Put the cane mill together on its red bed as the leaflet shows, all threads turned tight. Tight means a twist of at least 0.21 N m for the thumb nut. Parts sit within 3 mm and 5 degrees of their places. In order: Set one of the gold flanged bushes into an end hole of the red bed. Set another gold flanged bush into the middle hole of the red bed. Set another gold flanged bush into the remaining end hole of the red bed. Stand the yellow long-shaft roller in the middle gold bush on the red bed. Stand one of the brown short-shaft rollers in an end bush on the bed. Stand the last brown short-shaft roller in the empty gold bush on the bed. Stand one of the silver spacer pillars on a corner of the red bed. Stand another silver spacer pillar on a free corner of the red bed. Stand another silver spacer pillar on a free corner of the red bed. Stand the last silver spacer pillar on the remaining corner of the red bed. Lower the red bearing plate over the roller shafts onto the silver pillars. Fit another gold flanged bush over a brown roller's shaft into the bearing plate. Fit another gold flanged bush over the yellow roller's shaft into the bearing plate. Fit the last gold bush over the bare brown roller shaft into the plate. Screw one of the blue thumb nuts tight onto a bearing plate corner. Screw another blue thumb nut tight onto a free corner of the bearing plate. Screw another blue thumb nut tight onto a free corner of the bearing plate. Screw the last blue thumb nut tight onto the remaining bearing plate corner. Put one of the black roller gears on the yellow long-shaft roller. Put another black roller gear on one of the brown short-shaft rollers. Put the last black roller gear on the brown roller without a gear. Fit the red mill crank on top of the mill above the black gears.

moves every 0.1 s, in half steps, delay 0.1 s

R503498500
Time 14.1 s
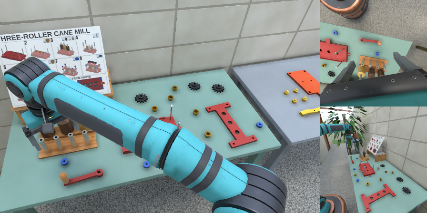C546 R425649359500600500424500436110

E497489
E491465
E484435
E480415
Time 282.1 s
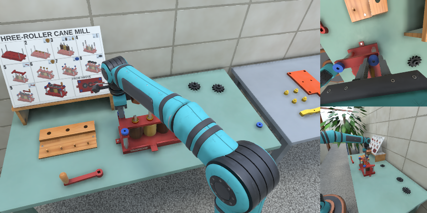C546 R463687419500600499484501599028

R500498498500602500500
R501498498500558500500
hold
hold
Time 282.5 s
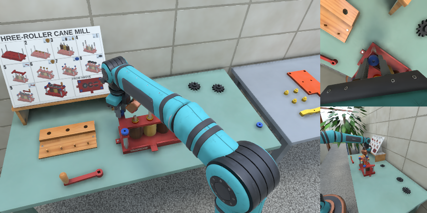C546 R463687419500600500546501589028

hold
hold
R501498497500522500500
R501498497500542500500
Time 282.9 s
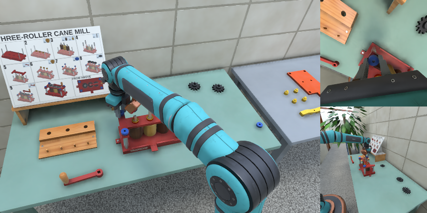C546 R463687419500600500549501587028

R501498497500542500500
hold
hold
hold
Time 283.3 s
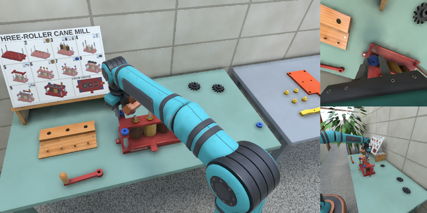C546 R463687419500600500565501576028

hold
R502498499500478500510
R502496499500452500509
R502496499500414500500
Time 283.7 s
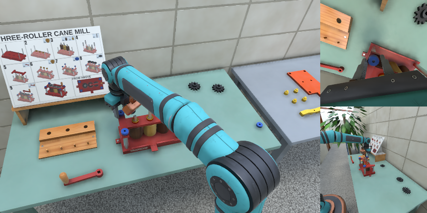C546 R463687419500600500561501579038

R502496499502384499500
R501498497502364499500
R499498498500358500500
R500498498500356500500
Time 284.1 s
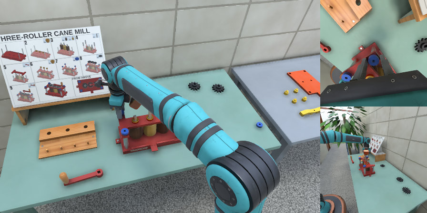C546 R463686419500600500502500600037

R500498498500354500500
R502498499500354500500
R501498498500354500500
R501498498500354500500
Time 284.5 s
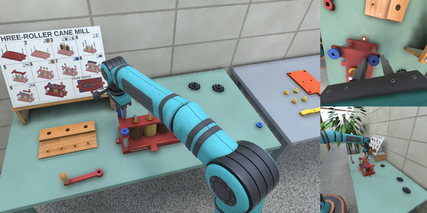C546 R463687419500600500428501570037

R502498499501354502500
R502496499501354502500
R501496498501356502500
R502496498500356500500
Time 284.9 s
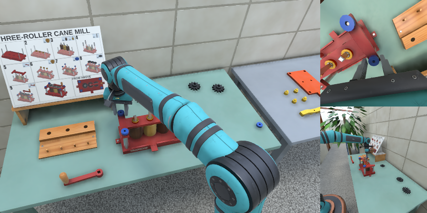C546 R463687419500600500400500495037

R500498498500358500500
R501498498500376500500
R501498498500406500485
R501498499500462500500
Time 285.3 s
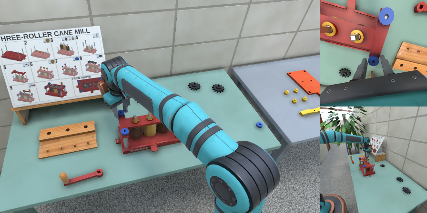C546 R462687419500600500431500427037

R502498499500518500500
R502498499500572500500
R502498499500610500500
R501498499500632500500
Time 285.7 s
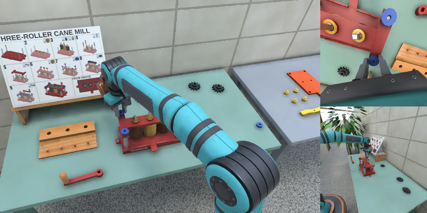C546 R463687419500600500424500435029

R501498498500640500500
R501498498500640500500
R500498498500638500500
R502498498500620500500
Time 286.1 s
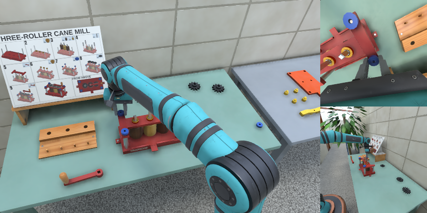C546 R462687419500600500400500506029

R502498498500596500500
R502498499500572500500
R502498499500558500500
R502498499500550500500
